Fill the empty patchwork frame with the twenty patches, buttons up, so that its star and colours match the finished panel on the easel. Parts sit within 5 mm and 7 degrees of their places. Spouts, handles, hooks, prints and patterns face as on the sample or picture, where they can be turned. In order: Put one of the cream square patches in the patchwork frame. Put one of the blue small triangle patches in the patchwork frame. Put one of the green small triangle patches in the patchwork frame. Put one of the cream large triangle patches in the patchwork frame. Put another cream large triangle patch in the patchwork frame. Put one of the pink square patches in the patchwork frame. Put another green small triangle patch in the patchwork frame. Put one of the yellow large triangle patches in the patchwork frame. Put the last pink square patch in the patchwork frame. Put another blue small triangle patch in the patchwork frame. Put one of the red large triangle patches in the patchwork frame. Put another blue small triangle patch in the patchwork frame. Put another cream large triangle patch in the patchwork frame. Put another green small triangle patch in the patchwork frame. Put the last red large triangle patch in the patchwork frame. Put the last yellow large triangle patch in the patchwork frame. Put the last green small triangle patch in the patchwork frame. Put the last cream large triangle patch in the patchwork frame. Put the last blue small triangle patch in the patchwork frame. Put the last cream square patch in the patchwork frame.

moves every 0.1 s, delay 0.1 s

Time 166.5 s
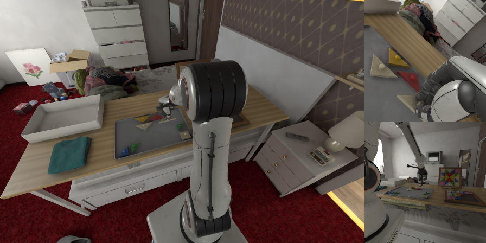C546 R481656414498600504451496587005t521552676i533578678m509579678r486559585l469557577e514534301

R552500502
R551500501
R551500501
R551500501
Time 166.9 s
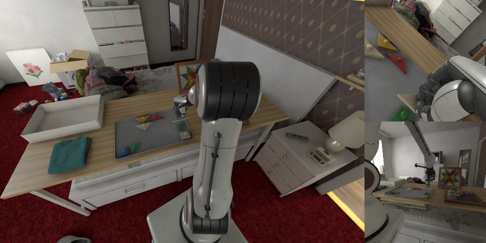C546 R503656415497600504451495587005t521552676i534578678m509579678r486559586l470557577e519534302

R552500501
R551500501
R551500501
R551500501
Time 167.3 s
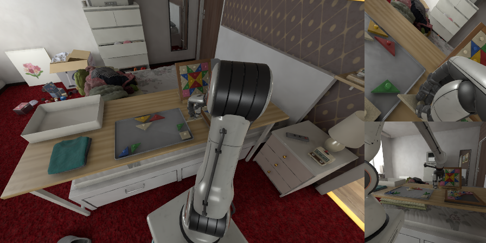C546 R526656415497600504451495587005t521552676i534578678m509579678r486559586l470557577e526535304

R552499502
R551499502
R551500501
R551501501
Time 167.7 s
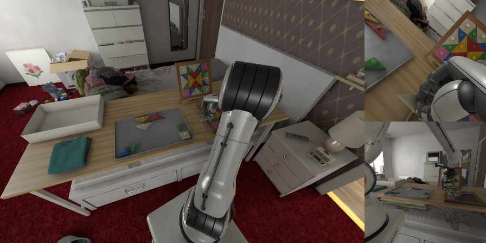C546 R548656416497600504451495587005t521552676i534578678m509579678r486559586l470557577e533538308

R551502501
R551503501
R547506501
R544507501
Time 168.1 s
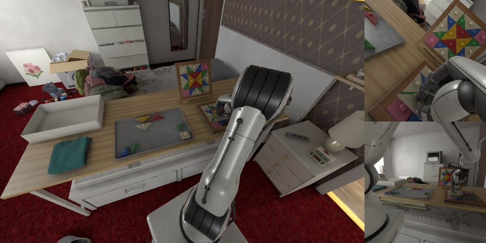C546 R570658416497600504451495587005t521552676i534578678m509579678r486559586l470557577e543543313

R535508501
R525506501
R514504500
R506502500
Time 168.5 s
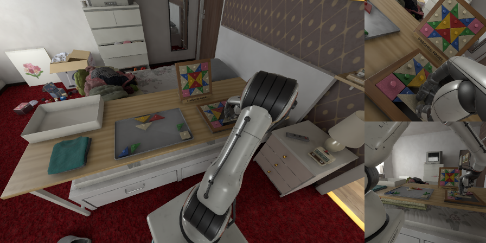C546 R582661416497600503451496587005t521552676i534578678m509579678r486559586l470557577e550548316

hold
hold
hold
hold
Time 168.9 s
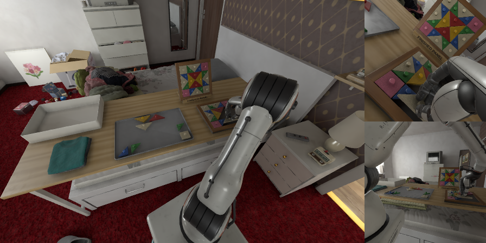C546 R583662416498600503451496587005t521552676i534578678m509579678r486559586l470557577e550548317

hold
R498499499
hold
hold
hold
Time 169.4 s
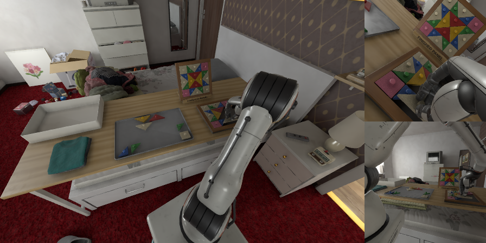C546 R582662416498600503451496587005t521552676i534578678m509579678r486559586l470557577e550548316

R500501499501499500500
R501504499
R502507498501499501500
R502509498
R501509498
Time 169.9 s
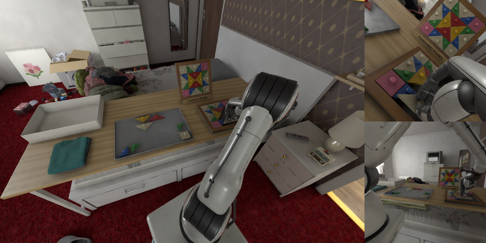C546 R583664416497600505449494586005t521552676i534578678m509579678r486559586l470557577e552549318

R499508499
R498506499
R498505498
R497503498
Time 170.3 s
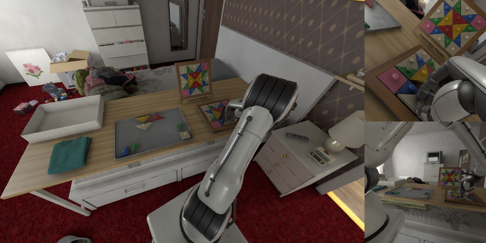C546 R583668416497600505450494586005t521552676i534578678m509579678r486559586l470557577e552550318

R496502498t501503499m500499499
R497501498t500501500i500499500m500499500
R499501499t500499500i500501500m500501500
R500501499t500498500i500502500m500501500
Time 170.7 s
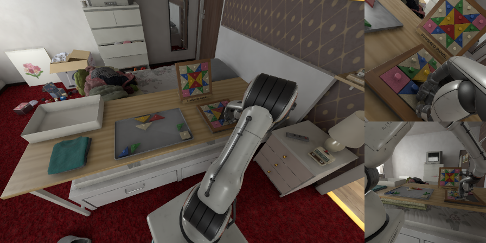C546 R582669415497600505450494586006t521552676i534579678m509580678r486559586l470557577e552550318

Rt500498500i500502500m500502500
Rt500497500i500503500m500503500
R499499499t500496500i500503500m500504500
R499498499t500495500
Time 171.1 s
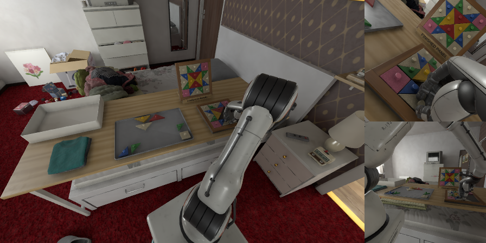C546 R582669415497600505450494586010t521551676i534581678m509582678r486559586l470557577e552550318

R499497499m500501500
Rt500499500i500502500m500501500r500499502l500499502
Rt500501500r500500503
R500498500r500501504l500499502
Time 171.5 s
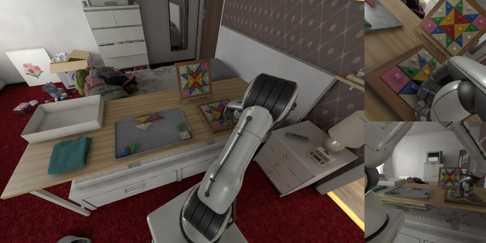C546 R582669415497600505450494586016t521546676i534584678m509585678r486558587l469557578e552550318

Rr500500503l500500502
R499499499r500500503l500500502
Rr500500503l501500502
Rt500498500i500503500m500503500r500500503l501500502
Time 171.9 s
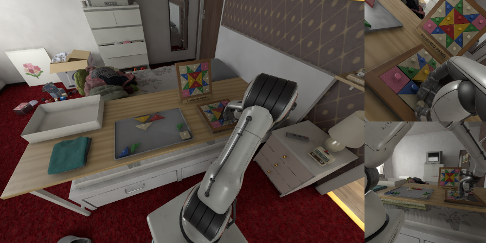C546 R582669415497600505450494586016t521547676i534585678m509585678r486558591l469556581e552550318

R500496499r500499502l501500502
R499492499l500500502
R497485499500499500500r500499501l500499502
R494481498
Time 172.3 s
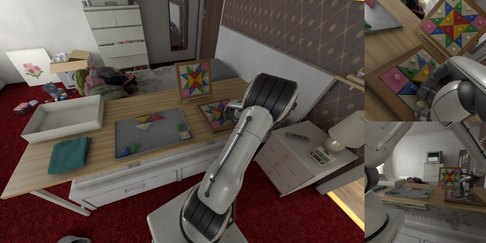C546 R582666415497600505449494586021t521546676i534587678m509588678r486558593l470556584e551549317

R486480495500497500500
R476484491500495500500
R466489489500493500500
R458494487500492500500
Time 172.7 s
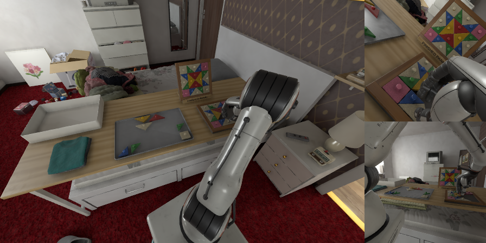C546 R574659413497600505445494583021t521546676i534587678m509588678r486557594l469555585e545543313

R453498485500491500500
R450499483499490500500
R449499483499490500500
R449499483500489501500
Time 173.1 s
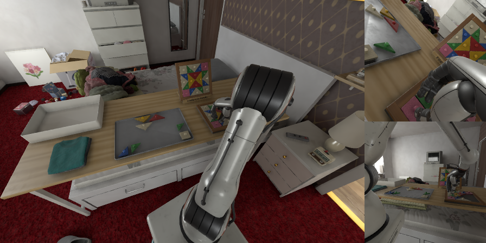C546 R554658407497600504434495575021t521546676i534587678m509588678r486557594l469555585e536538307

R449500483500489501500
R449500483499490501500
R449499483499490501500
R450499484500490501500
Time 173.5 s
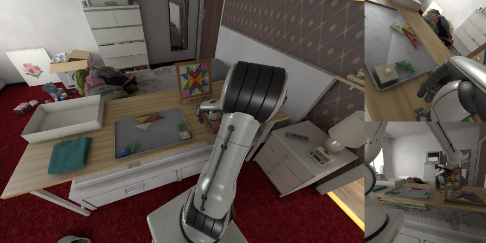C546 R532658400497600504423495563021t521546676i534588678m509588678r486557594l469555585e529535302

R449500484500490501500
R450500484499490501500
R450499483499490501500
R450499483500490501500
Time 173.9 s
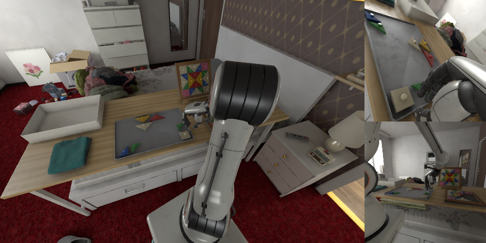C546 R509658393497600503414496551021t521546676i534588678m509588678r486557594l469555585e523533298

R450499484500490501500
R449500484500489501500
R450499484500490502500
R450500483499490502500
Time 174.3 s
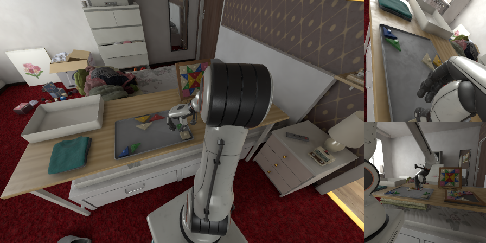C546 R487658387497600503407496537021t521546676i534588678m509588678r486557594l469555585e518532296

R450500484499490501500
R450499484500490501500
R450499484500490501500
R450500484500490502500
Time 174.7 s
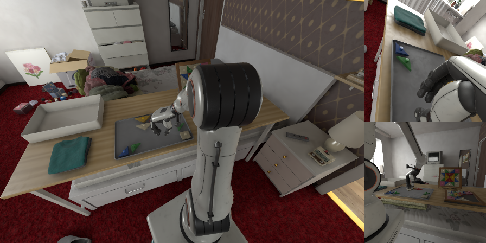C546 R465658380497600501403497522021t521546676i534588678m509588678r486557594l469555585e513532296

R450502484500490502500
R450504484500490502500
R453506485500490501500
R456508486500491501500
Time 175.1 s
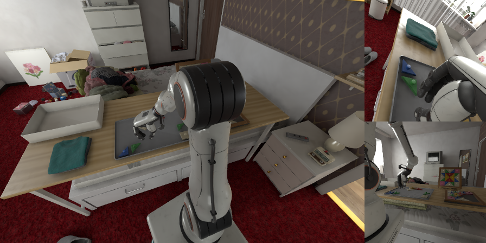C546 R443660373497600501400497507021t521546676i534588678m509588678r486557594l469555585e507534300

R465508490500492502500
R475507492499494502500
R486505495499496502500
R494502498500497502500
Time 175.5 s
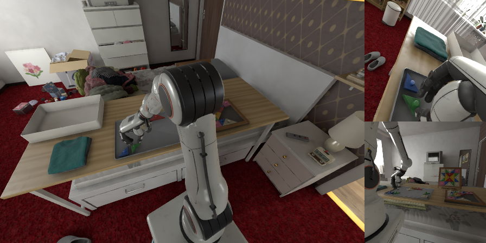C546 R430663369497600500400497496021t521546676i534588678m509588678r486557594l469555585e502536304

R498500500
hold
hold
hold
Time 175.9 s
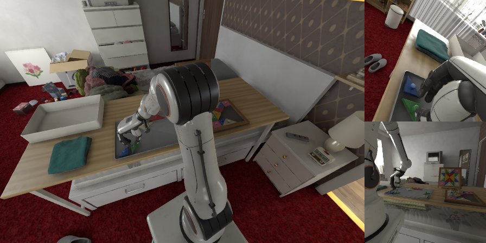C546 R428664369495600500400495494021t521546676i534588678m509588678r486557594l469555585e501536305

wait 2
R502500500
hold
R502499499
hold
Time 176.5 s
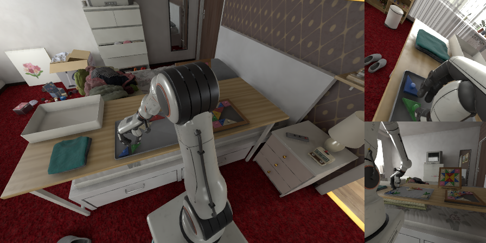C546 R429664369495600500400495494021t521546676i534588678m509588678r486557594l469555585e501536305

hold
hold
R501504501
R502510501t500501500i500498500m500498500
